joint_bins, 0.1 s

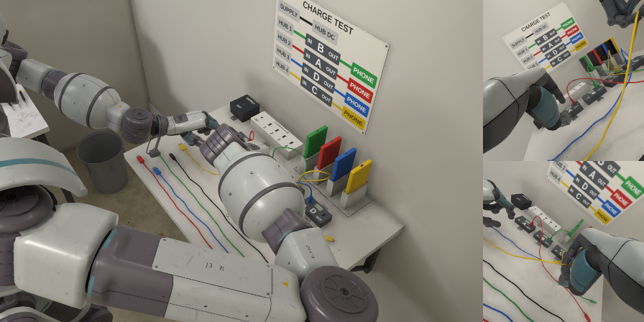R joints 83 48 -91 128 34 -74 76, 566 -77 970, 0 0 -100, 98 18 0, 0, tips 24 49 132, 28 64 135, 9 56 78. L joints 45 61 -71 122 -28 -44 90, 612 175 899, 55 -15 -82, -79 22 -57, 15, tips 21 -33 153, 23 -83 155, 8 -54 93. Torso joints 543. Base. Camera 73 -696 1882, 41 55 -73, 80 -60 0

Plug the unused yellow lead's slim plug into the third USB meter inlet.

129 126 129 128 130 126 128 0 128 128 128 128 128 128 128 128 128 128 128 128 128 128 128 128 33 128 128 128 128 128 128 128 128 128 128 128 128 128
